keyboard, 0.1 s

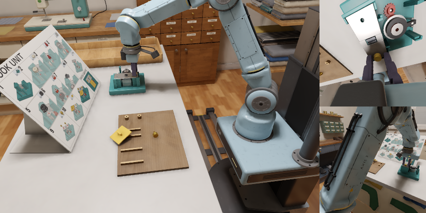R -114 454 866, 0 100 0, 5 0 100, 24. Camera 542, -2 59 81, 100 3 0

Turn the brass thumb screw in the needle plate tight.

> d2 q11
